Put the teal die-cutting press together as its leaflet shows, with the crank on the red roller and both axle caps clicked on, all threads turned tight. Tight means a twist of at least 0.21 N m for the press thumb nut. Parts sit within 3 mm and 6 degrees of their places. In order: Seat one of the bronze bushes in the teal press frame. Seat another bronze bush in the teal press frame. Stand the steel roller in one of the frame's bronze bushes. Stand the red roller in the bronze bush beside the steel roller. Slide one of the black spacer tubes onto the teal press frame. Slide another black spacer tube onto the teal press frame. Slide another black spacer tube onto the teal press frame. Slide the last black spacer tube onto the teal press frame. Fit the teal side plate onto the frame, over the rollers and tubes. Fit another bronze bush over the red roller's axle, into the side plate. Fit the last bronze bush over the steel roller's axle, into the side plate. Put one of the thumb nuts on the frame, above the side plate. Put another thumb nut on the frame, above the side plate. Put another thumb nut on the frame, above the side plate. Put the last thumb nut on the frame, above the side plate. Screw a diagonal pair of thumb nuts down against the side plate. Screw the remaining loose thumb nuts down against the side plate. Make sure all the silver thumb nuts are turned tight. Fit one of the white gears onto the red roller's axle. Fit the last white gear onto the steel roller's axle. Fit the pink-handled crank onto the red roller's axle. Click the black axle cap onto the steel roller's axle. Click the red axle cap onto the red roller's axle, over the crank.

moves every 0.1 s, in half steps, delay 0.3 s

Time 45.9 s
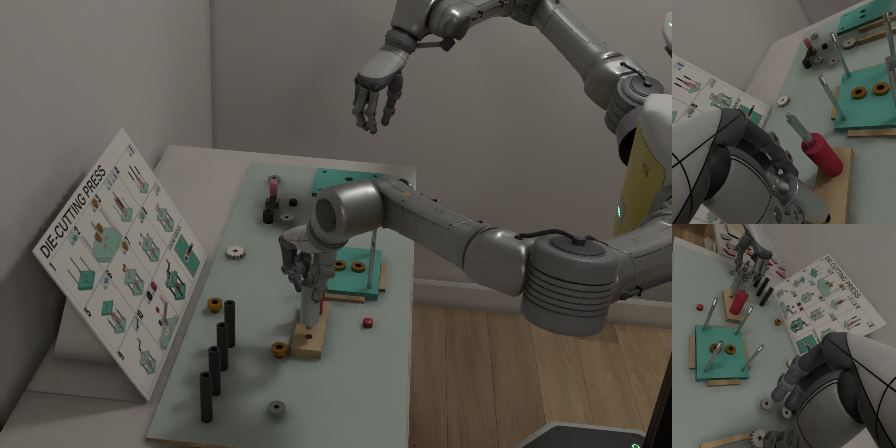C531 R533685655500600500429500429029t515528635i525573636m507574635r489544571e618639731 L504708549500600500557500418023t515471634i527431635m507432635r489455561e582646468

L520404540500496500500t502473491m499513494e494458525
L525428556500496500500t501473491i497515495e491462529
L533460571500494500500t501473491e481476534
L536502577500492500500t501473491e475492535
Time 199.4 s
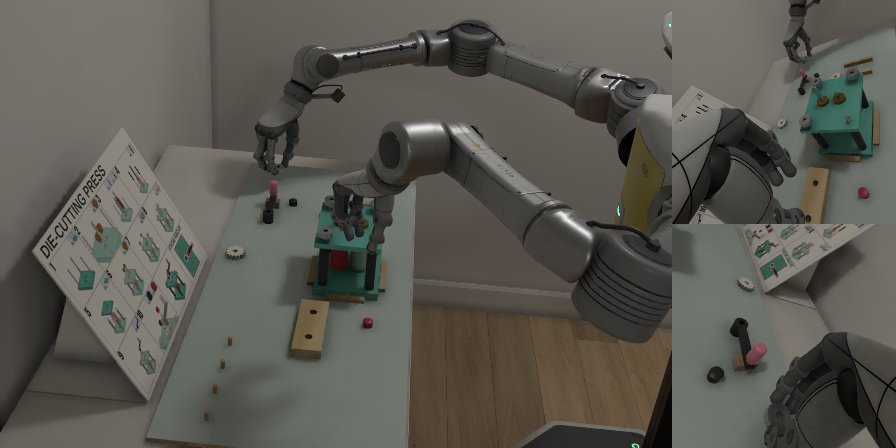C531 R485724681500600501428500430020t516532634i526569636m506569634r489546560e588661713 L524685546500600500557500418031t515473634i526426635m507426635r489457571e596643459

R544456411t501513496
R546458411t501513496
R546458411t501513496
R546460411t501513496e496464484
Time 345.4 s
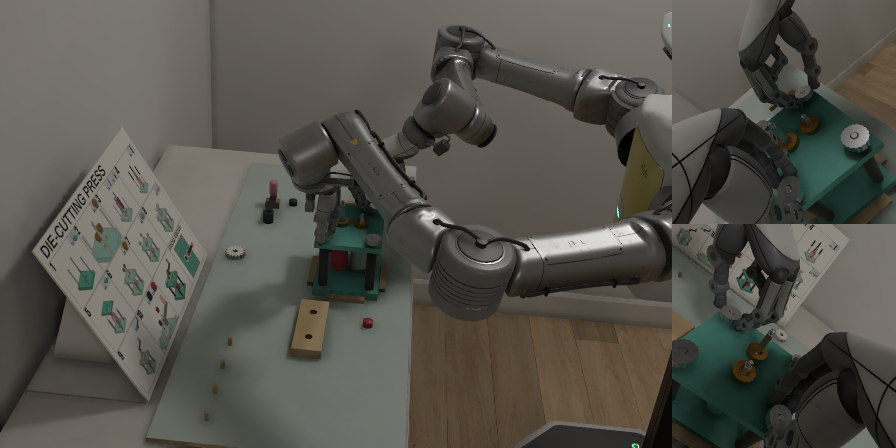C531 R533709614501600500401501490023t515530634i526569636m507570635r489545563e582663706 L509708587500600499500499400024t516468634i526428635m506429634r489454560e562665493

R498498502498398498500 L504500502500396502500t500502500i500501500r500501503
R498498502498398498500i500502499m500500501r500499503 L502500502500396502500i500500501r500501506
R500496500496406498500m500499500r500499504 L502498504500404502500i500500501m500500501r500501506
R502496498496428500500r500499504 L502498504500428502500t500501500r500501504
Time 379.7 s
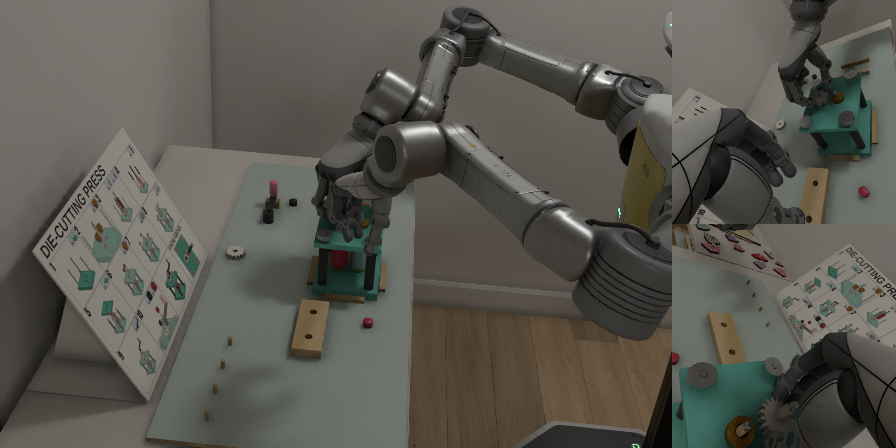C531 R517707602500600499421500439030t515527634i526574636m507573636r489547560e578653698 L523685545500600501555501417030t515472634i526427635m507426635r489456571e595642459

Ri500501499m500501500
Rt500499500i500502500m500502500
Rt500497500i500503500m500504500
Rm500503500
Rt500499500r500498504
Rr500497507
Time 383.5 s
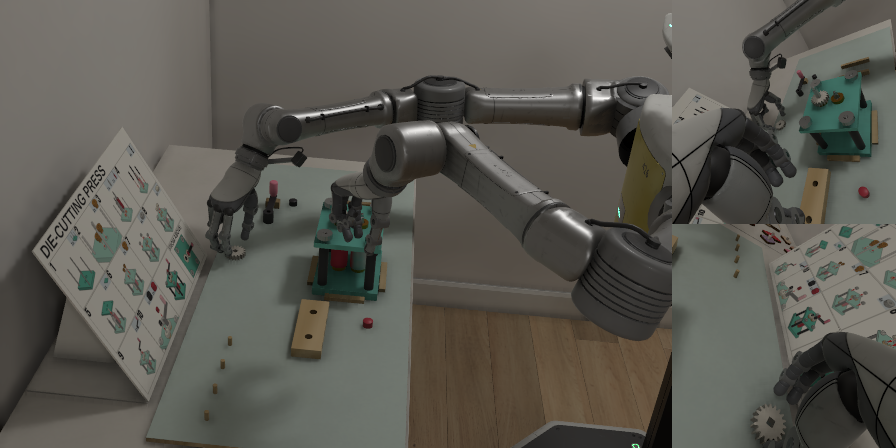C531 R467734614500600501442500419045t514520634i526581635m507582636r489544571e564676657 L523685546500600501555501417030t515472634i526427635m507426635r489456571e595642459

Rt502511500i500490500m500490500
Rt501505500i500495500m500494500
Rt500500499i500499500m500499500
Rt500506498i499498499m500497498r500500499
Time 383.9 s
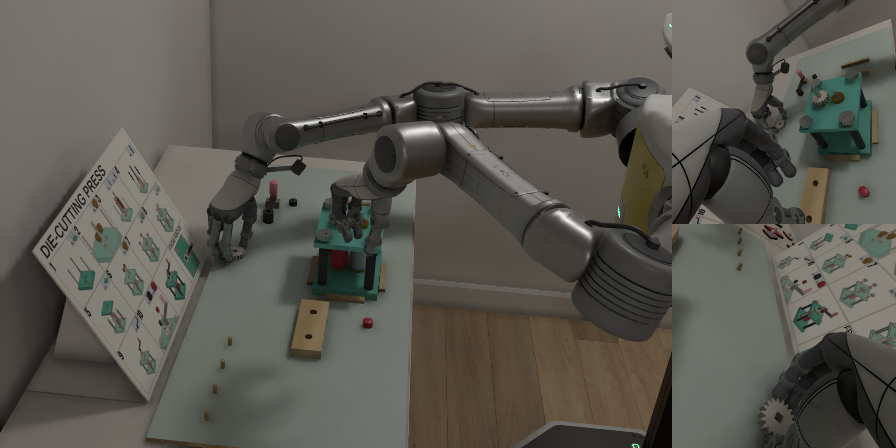C531 R466737614500600501442500419030t515527634i526574636m507574636r489544571e564677656 L523685545500600501555501417030t515472634i526427635m507426635r489456571e595642459

R508496501t501512497i499495498m500495497r500500497
R508490501t501515496i499494498m500493497
R506480503t501514497r500500497
R506474503t501514497i499494499r500500497e497484492
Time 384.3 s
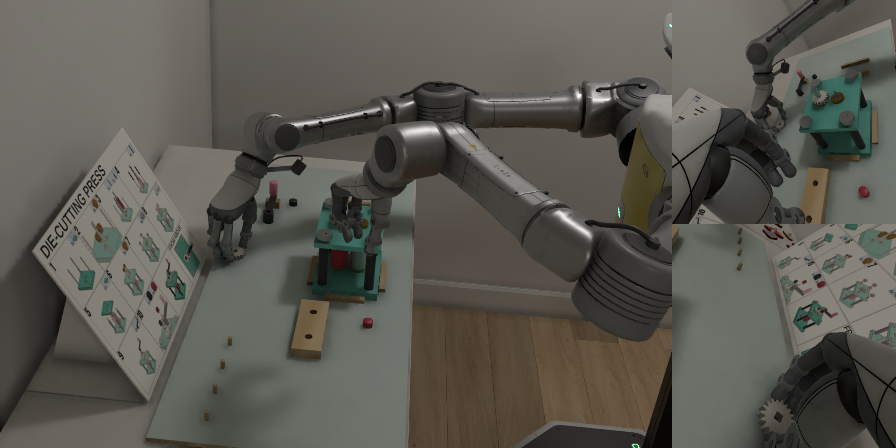C531 R467737614500600501442500419029t515528634i526573635m507573635r489544570e564677657 L523685545500600501555501417030t515472634i526427635m507426635r489456571e595642459

R506472501t501513497r500500497e501482494
R506472501t501513497r500500497e499486492
R506480501t501513497r500501497
Rt501513497r500501497
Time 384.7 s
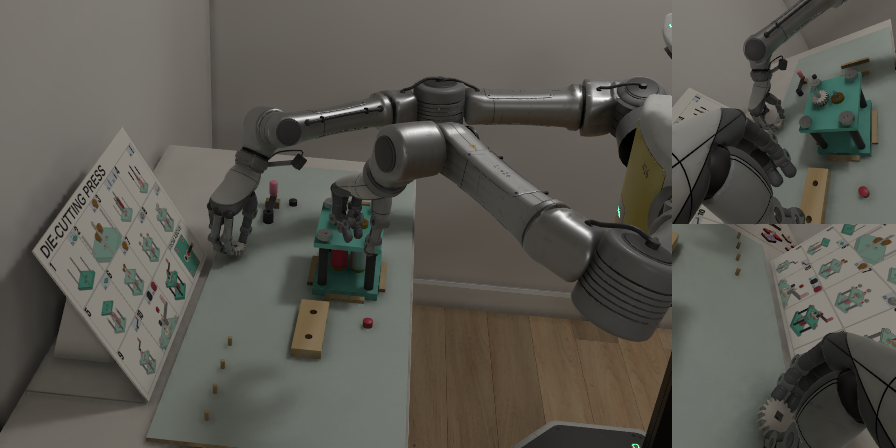C531 R467733614500600501442500419028t515529634i526573635m507572635r489544566e564674658 L523685545500600501555501417030t515472634i526427635m507426635r489456571e595642459

Rt501513497r500501497
Rt501513497
Rt501513497r500501498
Rt501513497
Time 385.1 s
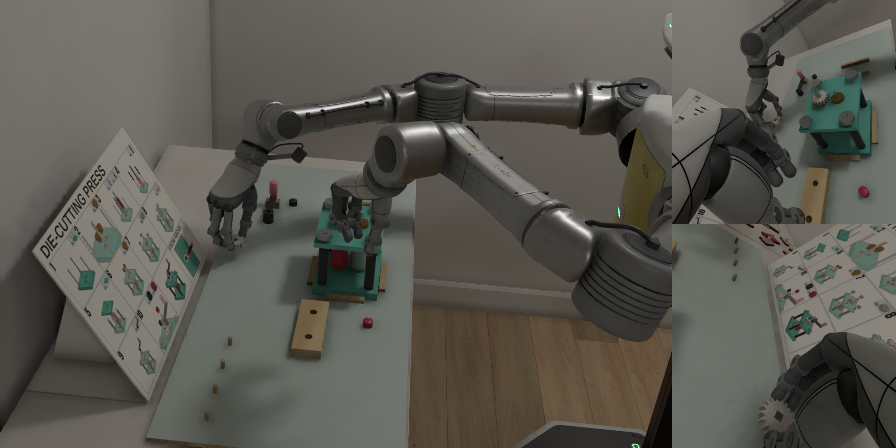C531 R466730614500600501442500419028t515529634i526573635m507572635r489545561e564673658 L523685545500600501555501417030t515472634i526427635m507426635r489456571e595642459

R510496501t501513497r499502499
R512496501t501513497
Rt501513497
Rt501513497i499493498
Rt500513497
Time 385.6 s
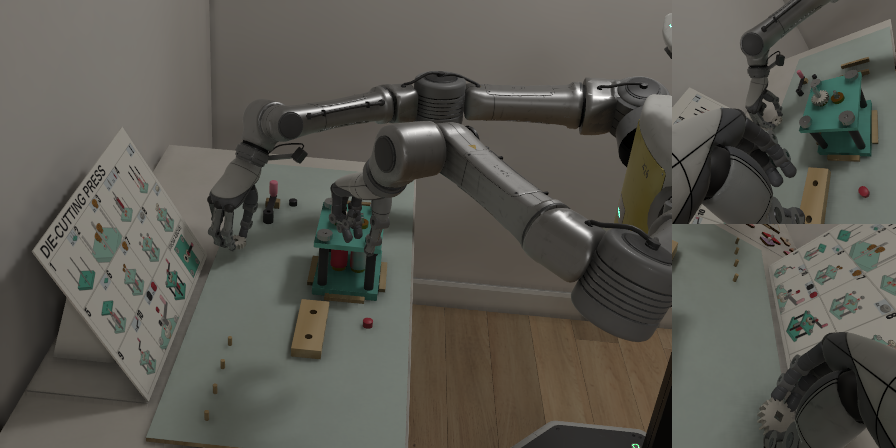C531 R467730614500600501442500419028t515529634i526573635m507572635r489547560e564673660 L523685545500600501555501417030t515472634i526427635m507426635r489456571e595642459

Rt500513497
R514490501500496500500t500513497
R534472495500490500500t500513497
R555454491498482500500t500513497
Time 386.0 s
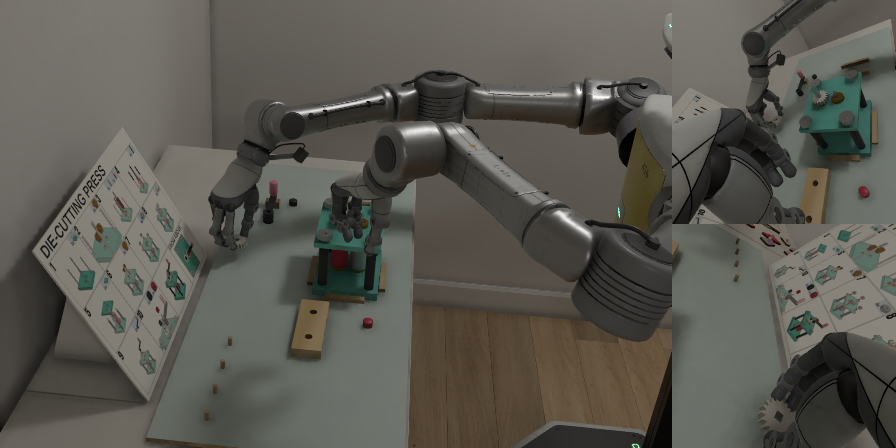C531 R467730614500600501442500419028t515528634i526572635m507572635r488547560e564673660 L523685545500600501555501417030t515472634i526427635m507426635r489456571e595642459

R571440489498476500500t500513497
R579432488498472498500t500513497e511466555
R581430484500470496500t500513497e512464539
R579430482500470496500t500514497e511470529
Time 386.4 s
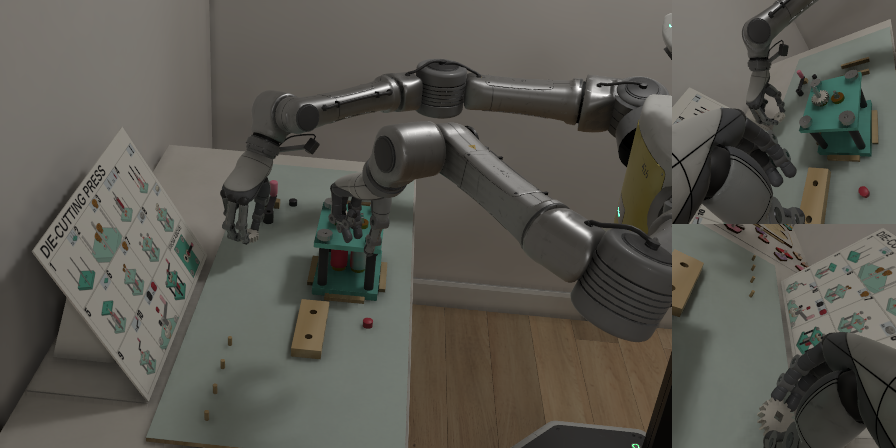C531 R477722612499600500452500412028t515528634i526572635m507572635r488547560e566669673 L523685546500600501555501417030t515472634i526427635m507426635r489456571e595642459

R579432484500470496500t500514497e510474525
R581430486498470496500t500514497i499494499e510466523
R581430484498470496500t500513497
R581432484500470496500t500513496
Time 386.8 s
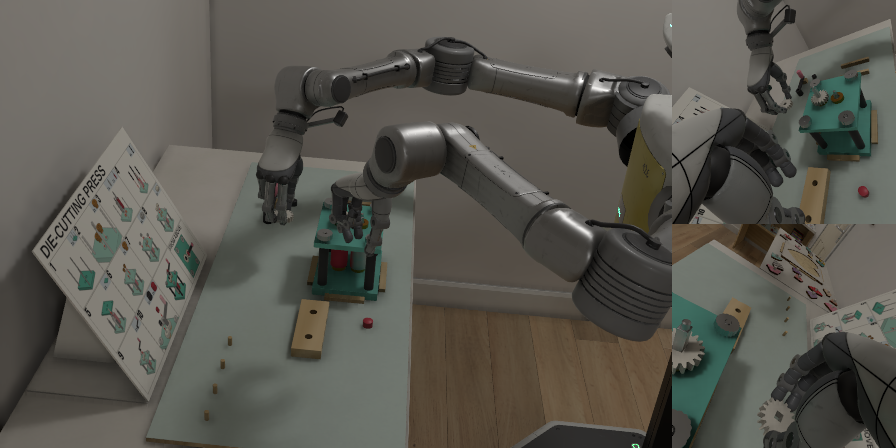C531 R493708608500600501472501404028t515528634i526572635m507572635r488547560e570661683 L523685545500600501555501417030t515472634i526427635m507426635r489456571e595642459

R585442482500468496500t500513496
R587462482500468496500t500513496
R587494484500468498500t500513497
R575522487500472496500t500513497e503514512
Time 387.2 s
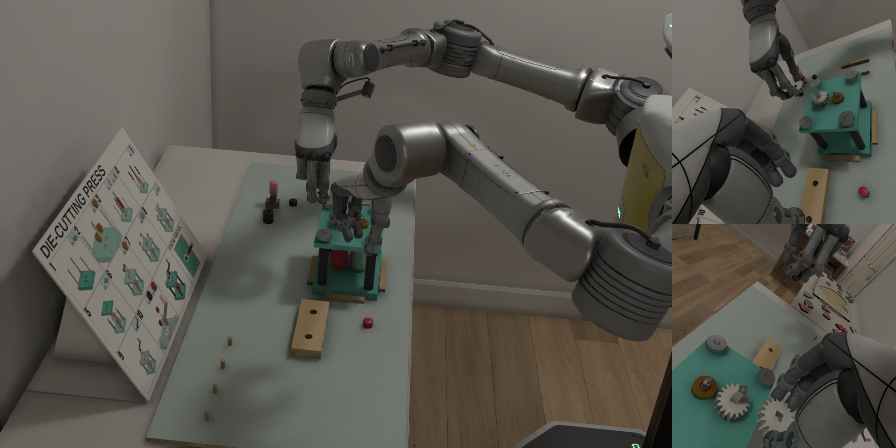C531 R510695604501600500494500400028t515529634i526573635m507572635r488547560e572655688 L523685545500600501555501417030t515472634i526427635m507426635r489456571e595643459

R547536491500482496500t500513497
R524532496500492498500t500513497
Rt500513497
R504504502t500513497
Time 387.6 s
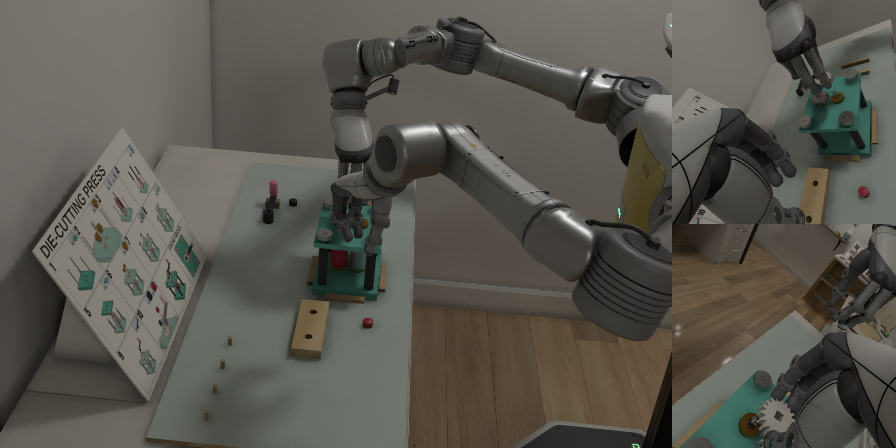C531 R525698601502600501512501401028t515528634i526572635m507572635r488547560e574657692 L523685545500600501555501417030t515472634i526427635m507426635r489456571e595642459

Rt500513497
R502498502t500513497
Rt500513497
Rt500513497
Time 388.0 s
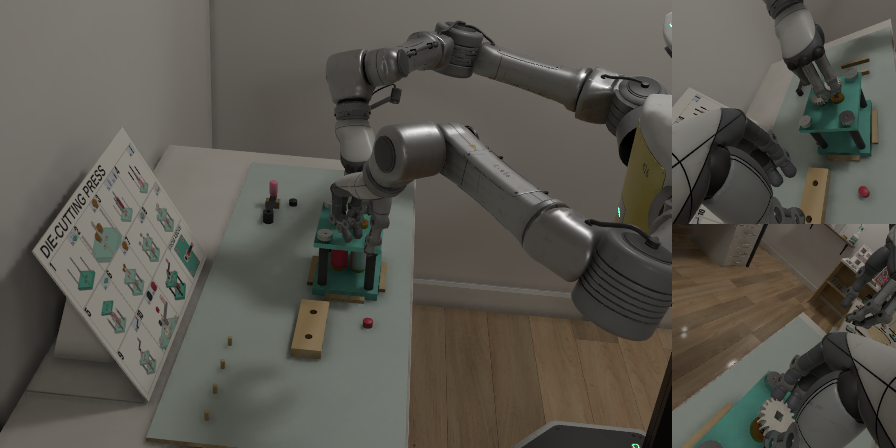C531 R526700601502600501513501401028t515528634i526572635m507572635r488547560e574658692 L523685545500600501555501417030t515472634i526427635m507426635r489456571e595642459

R500498502t500513497
R498498502t500513497i499493498
Rt500513497
Rt500513497
Rt500513497
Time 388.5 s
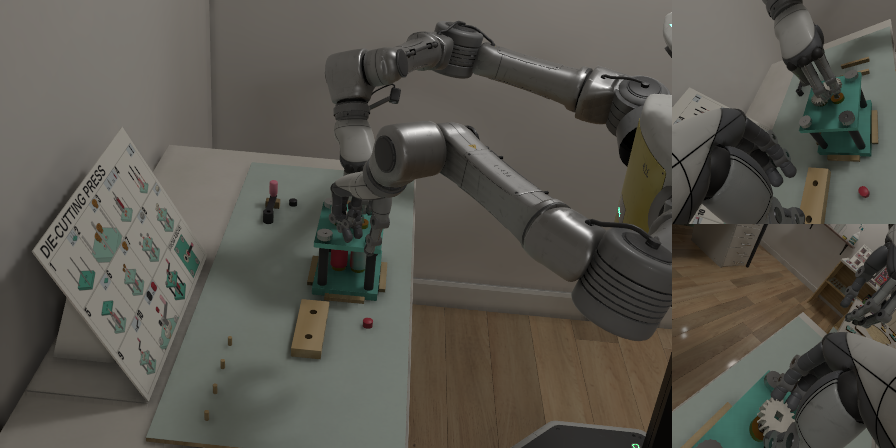C531 R525700601502600501514501401028t515528634i526572635m507572635r488547560e574658692 L523685545500600501555501417030t515472634i526427635m507426635r489456571e595642459

Rt500513497
R502500502t500514497m500494499
R504506500t500514497
R506508499498500498500t500514497
R504508502t500513497
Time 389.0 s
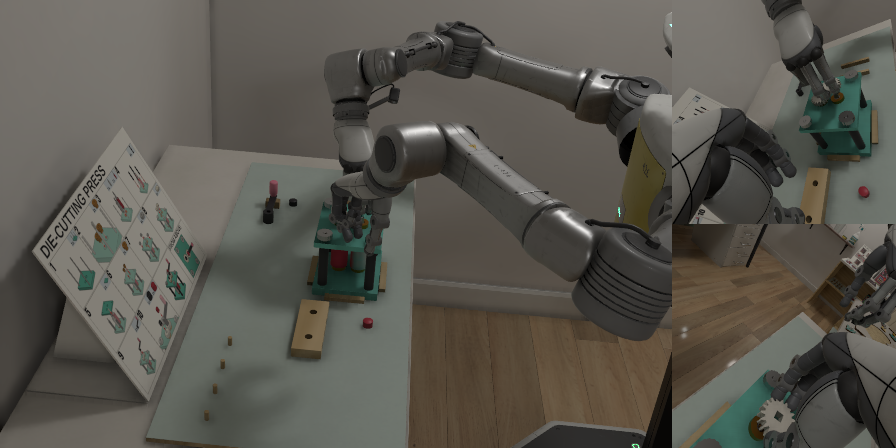C531 R525700601502600501513501401028t515528634i526572635m507572635r488547560e573658691 L523685545500600501555501417030t515472634i526427635m507426635r489456571e595642459

R502510504500500500500t500513497
R502512502t500513497
R502514502t500513497
R502512502t500513497
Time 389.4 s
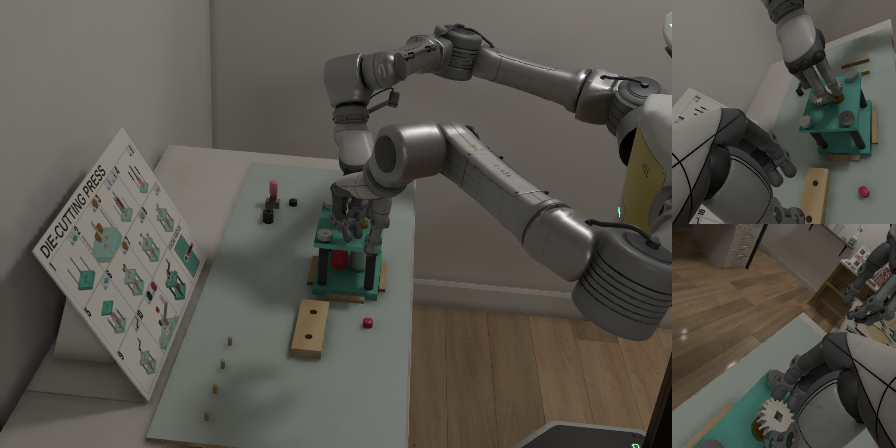C531 R525703601503600500514500401028t515528634i526572635m507572636r488547560e573660692 L523685545500600501555501417030t515472634i526427635m507426635r489456571e595642459

R502508502t500513497
Rt500513497
Rt500513497
Rt500513497
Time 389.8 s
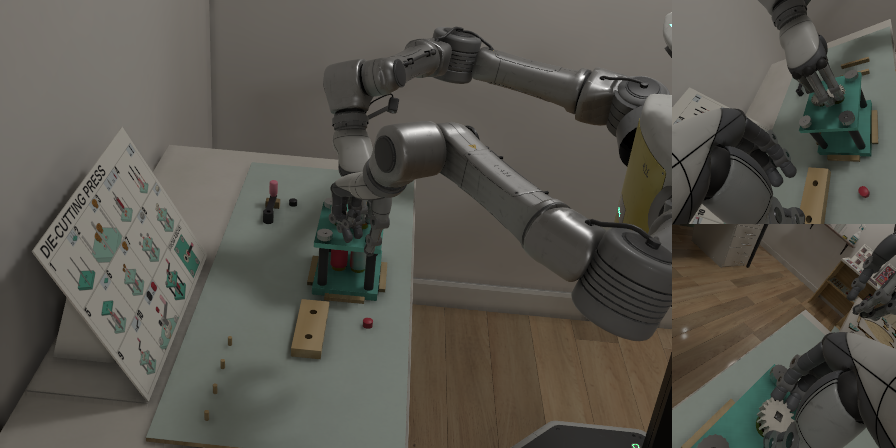C531 R525705601503600501514500401028t515528634i526572635m507572636r488547560e573661692 L523685545500600501555501417030t515472634i526427635m507426635r489456571e595642459

Rt500513497
R502502502t501523493i498489497m499489496r500499501
R502508502t502530490i498485496m499486494
Rt501515496i499493498m500493497
Rt500499500i500501500m501501500r500501499
Rt500499500
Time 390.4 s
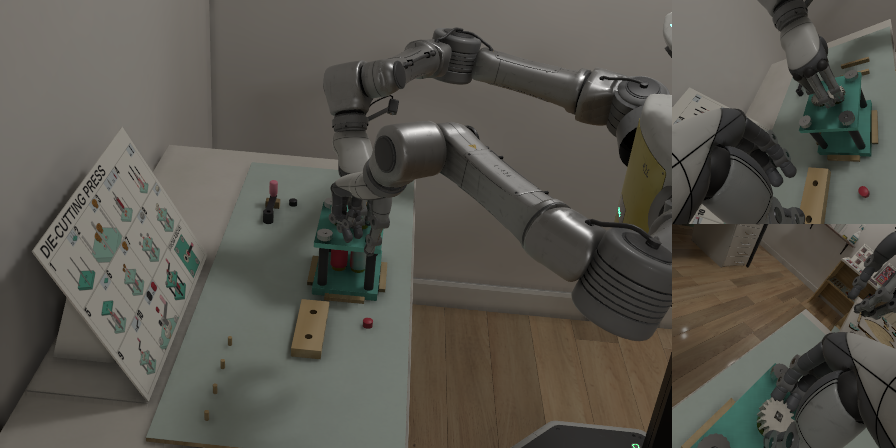C531 R525706601503600501514500401026t515529634i526572635m507572636r488546561e573662692 L523685545500600501555501417030t515472634i526427635m507426635r489456571e595642459

Rt500499500i500501500m500501500
Rt500499500i500501500m500501500
Rt500499500i500502500m500502500
Rt499497500i500503500m500504500
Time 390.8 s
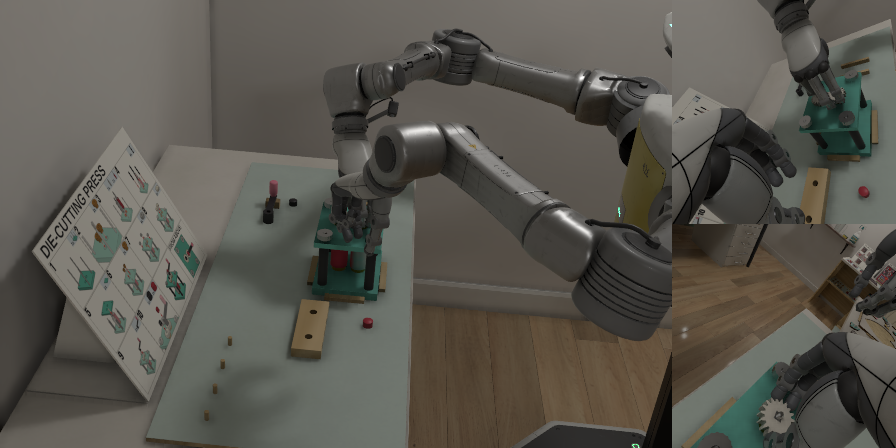C531 R525707601503600501514500401031t515527634i526574635m507574636r488547560e573662692 L523685545500600501555501417030t515472634i526427635m507426635r489456571e595642459

Rm500503500
Rt500498500m500503500r500498503
Ri499501500m500501500r501497507
Rr501497508
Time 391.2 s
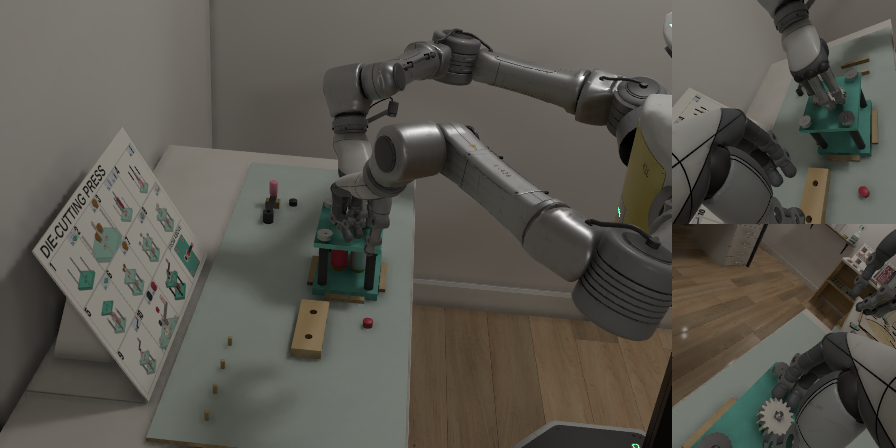C531 R525707601503600501514500401036t514524634i526577635m507577636r488547560e573662692 L523685545500600501555501417030t515472634i526427635m507426635r489456571e595642459

Rr500498507
R504496502r500499505
R504494502m499499499
R500478504500502500500t501503500i500496500m499495499
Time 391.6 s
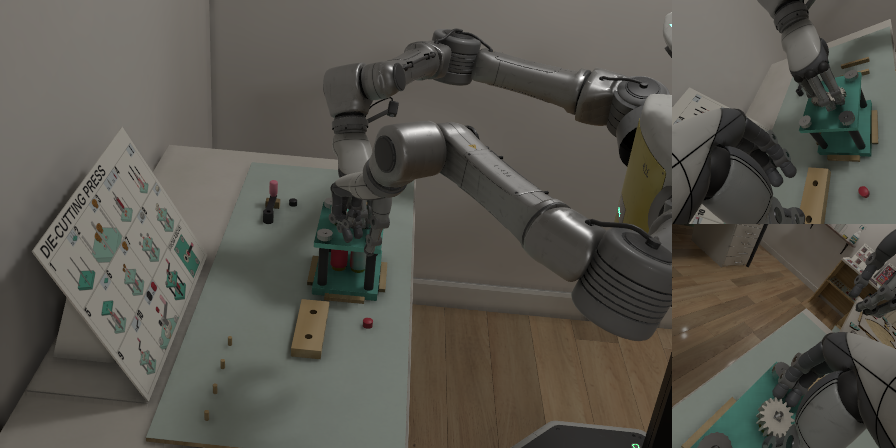C531 R525707601503600501514500401038t514524634i525577635m507578636r489544568e573662692 L523685545500600501555501417030t515472634i526427635m507426635r489456571e595642459

R497456506500504500500t501504500i500495500m500495500
R490440517500514500500t501504500e506462503
R481436530500526500500t500504500m500499500
R474448539500536502500t501511498i499495499m500495498r500501498
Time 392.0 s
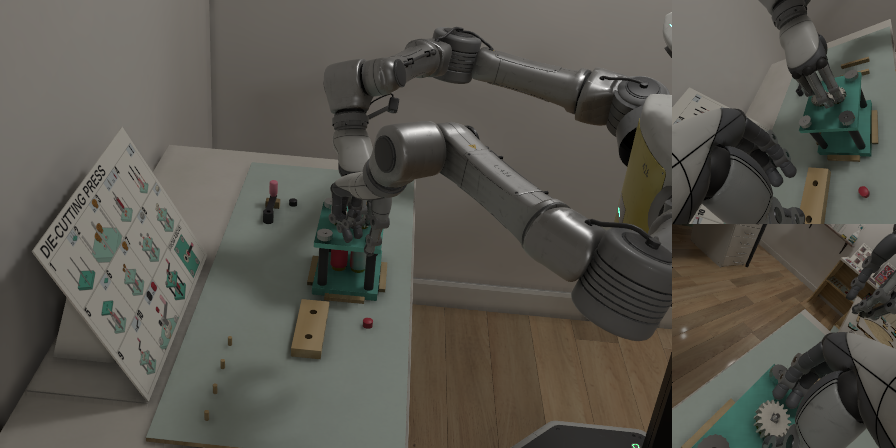C531 R525702601503600501512500401032t515526634i525574635m507574635r489543571e574660692 L523685545500600501555501417030t515472634i526427635m507426635r489456571e595642459

R470472541500538502500t500501500i501500500m500499500r500500501
R470496541500538500500i500501500r500500501
R470510539498538500500t499495501m500502501
R470518539498538502500i500501500
